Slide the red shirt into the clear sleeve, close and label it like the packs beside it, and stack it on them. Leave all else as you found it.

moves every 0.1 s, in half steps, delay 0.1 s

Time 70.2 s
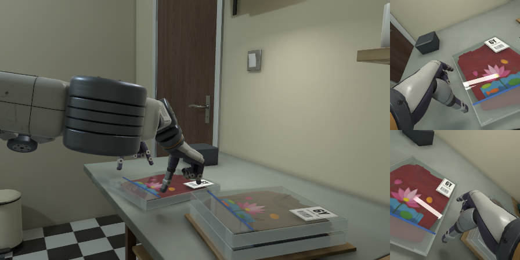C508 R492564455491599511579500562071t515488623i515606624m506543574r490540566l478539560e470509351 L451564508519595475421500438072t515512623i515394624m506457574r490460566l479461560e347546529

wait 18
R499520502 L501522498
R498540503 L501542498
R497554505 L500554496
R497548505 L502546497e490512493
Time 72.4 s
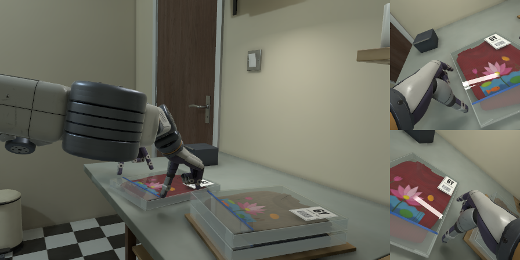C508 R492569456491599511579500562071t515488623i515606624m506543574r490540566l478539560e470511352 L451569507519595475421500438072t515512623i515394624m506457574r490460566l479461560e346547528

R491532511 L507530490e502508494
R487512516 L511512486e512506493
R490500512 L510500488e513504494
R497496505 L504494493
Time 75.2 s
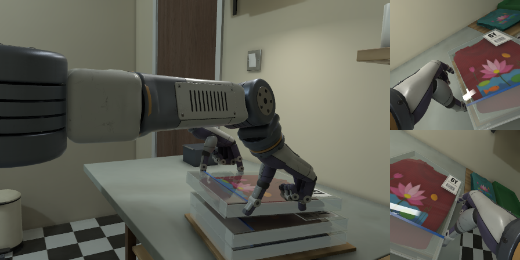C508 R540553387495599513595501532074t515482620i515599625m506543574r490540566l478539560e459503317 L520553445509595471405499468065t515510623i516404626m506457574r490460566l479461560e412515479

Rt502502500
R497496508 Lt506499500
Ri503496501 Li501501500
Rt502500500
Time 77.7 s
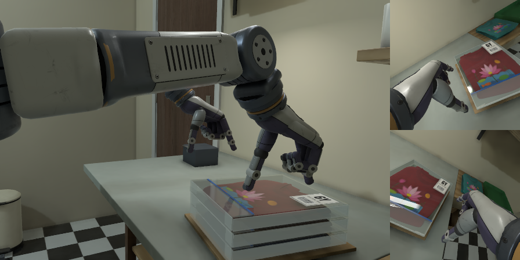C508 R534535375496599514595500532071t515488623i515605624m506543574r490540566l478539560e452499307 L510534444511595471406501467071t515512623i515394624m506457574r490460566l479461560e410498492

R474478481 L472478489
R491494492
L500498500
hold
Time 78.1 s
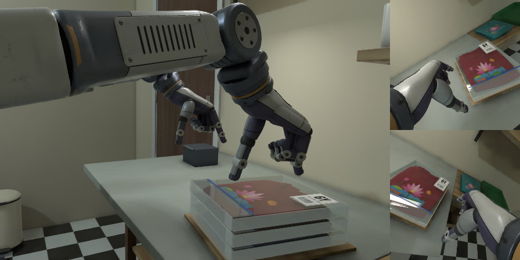C508 R529531371495599514595500532071t515488623i515604624m506543574r490540566l478539560e448498302 L504531443510595471406500467072t515512623i515394624m506457574r490460566l479461560e408494496

R500500500
hold
hold
hold
R501500498
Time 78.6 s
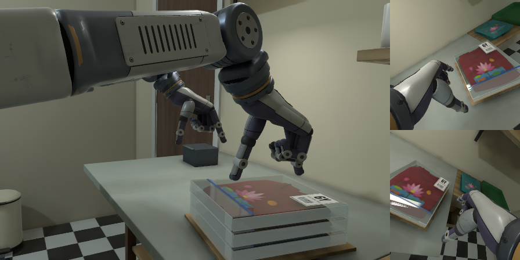C508 R529531371495599514595500533071t515488623i515604624m506543574r490540566l478539560e448498302 L504530443510595471406500467072t515512623i515394624m506457574r490460566l479461560e408493496

hold
hold
hold
hold
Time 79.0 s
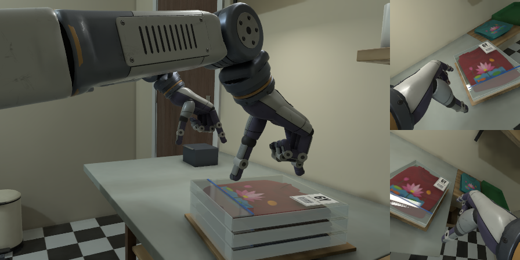C508 R529531371495599514595500533071t515488623i515604624m506543574r490540566l478539560e448498302 L504531443510595471406500467072t515512623i515394624m506457574r490460566l479461560e408494496

hold
hold
hold
hold
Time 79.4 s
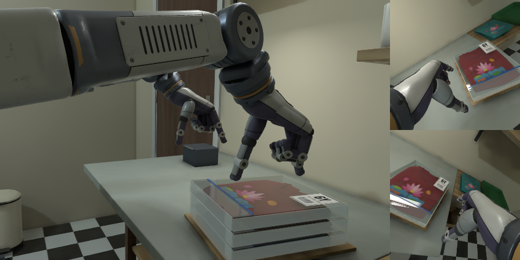C508 R529531371495599514595500533071t515488623i515604624m506543574r490540566l478539560e448498302 L504531443510595471406500467072t515512623i515394624m506457574r490460566l479461560e408494496

hold
hold
hold
hold
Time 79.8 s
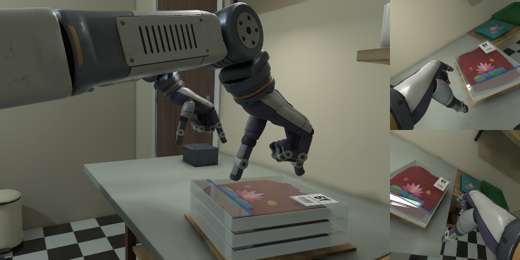C508 R529531371495599514595500533071t515488623i515604624m506543574r490540566l478539560e448498302 L504531442510595471406500467072t515512623i515394624m506457574r490460566l479461560e408494496

done
